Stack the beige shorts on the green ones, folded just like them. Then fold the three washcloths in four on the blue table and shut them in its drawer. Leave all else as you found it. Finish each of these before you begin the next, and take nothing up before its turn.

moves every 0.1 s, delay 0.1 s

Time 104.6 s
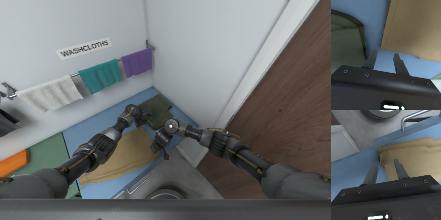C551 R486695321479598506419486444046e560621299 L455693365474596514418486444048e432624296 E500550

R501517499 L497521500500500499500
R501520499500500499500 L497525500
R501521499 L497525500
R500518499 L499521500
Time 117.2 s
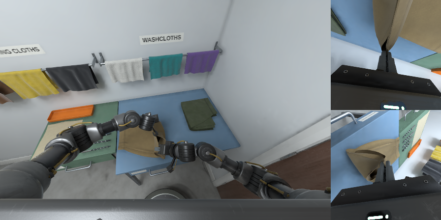C551 R487671314432566533427433484003e594637266 L477671369499576565403514482003e410614303 E500550

R518500504500505501500 L528500506500505500500 B497500522
R518499503500505501500 L528500505500505500500 B498500522
R518500502500505500500 L527499504500505500500e519495509 B498500522
R516499502500505500500 L526499503500505500500e518494509 B498500521
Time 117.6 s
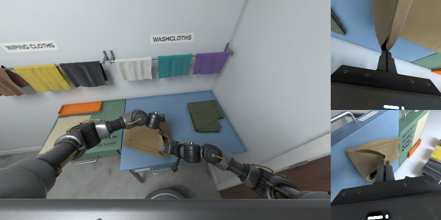C551 R494671316434565538427433489003e599636263 L488671371503576565402514489003e418613305 E500550

R516500503500505500500 L525500503500505500500 B498500520
R516500502500504500500 L524499502500505499500 B498500519
R515500501500504500500 L523500502500504500500 B498500518
R515500500500504500500 L522499501501504500500 B498500517
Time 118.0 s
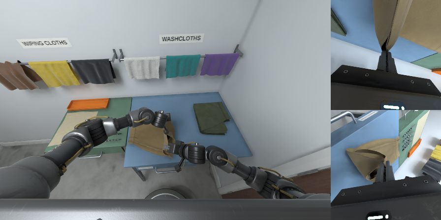C551 R500670317437566542426433494003e603635260 L497671372507576564401514495003e425611308 E500550

R513500500500504500500 L522499501501504500500 B499500517
R513500501500504500500 L520499501501504500500 B499500515
R512500501500504500500 L519500501500504499500 B499500513
R512499500500503500500 L518500501500503499500 B498500512
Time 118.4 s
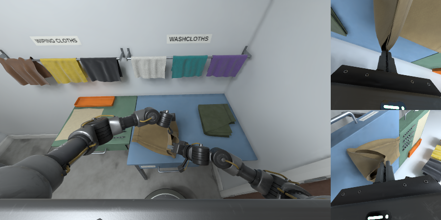C551 R505670317439566545426433498003e607635257 L505670372511576565401514500003e431610310 E500550

R511499499500503500500 L517500500500503500500e514495503 B499500511
R510499499501503500500 L516499499500503500500 B499500510
R508500500 L513499499 B499500508
R507500500500502500500 L512500500500502500500 B499500507
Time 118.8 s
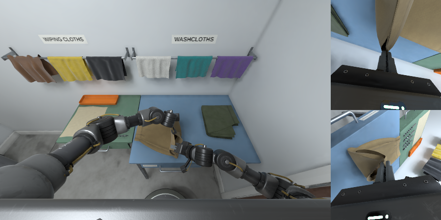C551 R510671317441566547426433501003e609634254 L512671372513576564401514504003e436609310 E500550

R506500499500502501500 L510500500500502500500 B499500506
R506500499 L508500500500502500500 B500500505
R505500499500501500500 L507500499
R504499500500501500500 L507499499
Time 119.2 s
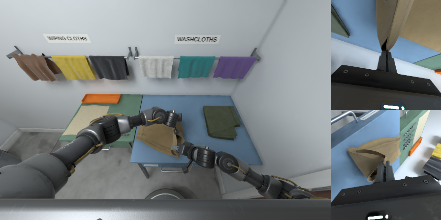C551 R512671317442565549426433502003e611634252 L516671372515576563401514507003e439609310 E500550

R503500500 L506500500500501500500
R504500500500501500500 L505500500
R502499499
hold
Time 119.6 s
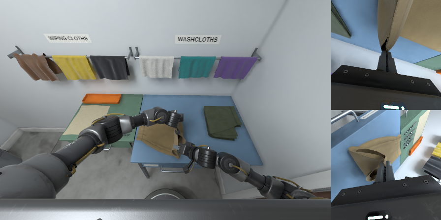C551 R514671317443566549426433503003e612633251 L518671372516576563401514508003e441609310 E500550

hold
hold
hold
hold
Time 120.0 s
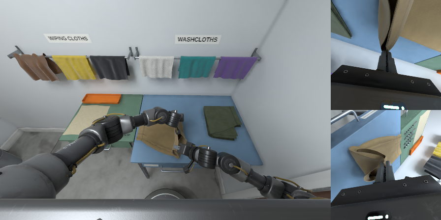C551 R514671317443566550426433504003e612633251 L518671372516576563401514508003e442609310 E500550

hold
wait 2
R493501501500500498500 L494501500499500499500
R486502501500500496500 L486502501499501497500
R475504502500500494500 L476504501498501495500
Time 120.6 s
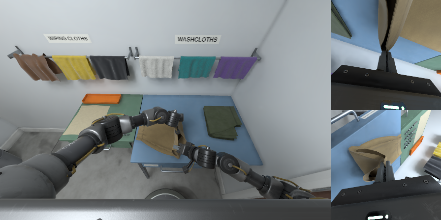C551 R512671317444566550425434504003e611634251 L517671372516576562401514508003e441609310 E500550

R467506502499501492500 L469506502497502494500
R463508503499501490500 L465508502495501494500
R463508503499501490500 L465509502495502493500e463501496
R465509503499500490500 L467510502495502493500
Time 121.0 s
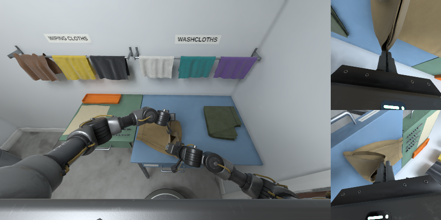C551 R501673318452573549418443505003e598639255 L506673373523578559403522509003e429610309 E500550

R466511502499500490500e459505521 L467511502496502493500
R467514502499500489500e461501526 L468513502495502493500
R467515502499500489500e461497529 L467516502495502492500
R468518502498500488500e460496526 L468520502494502491500
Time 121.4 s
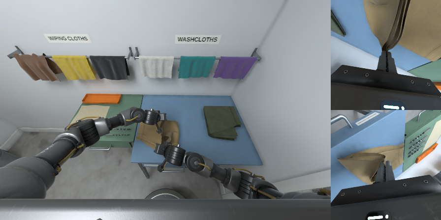C551 R488678319462579548411454506003e582642262 L494678373531579553405531510003e416611307 E500550

R470521502498500488500 L470522502494502490500
R474525502498500489500 L474525502494502490500
R478526501498499490500 L477526501495502491500
R485524500499499491500 L484525500496502492500
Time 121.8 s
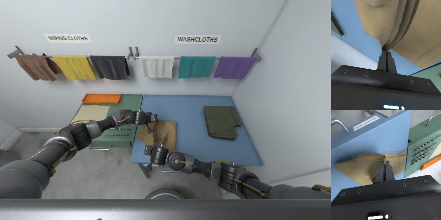C551 R477687320475585546405468506003e568640271 L483687374542578546410543509003e409612303 E500550

R491519500499500493500 L490519501497501494500
R497511500 L496512500
hold
hold
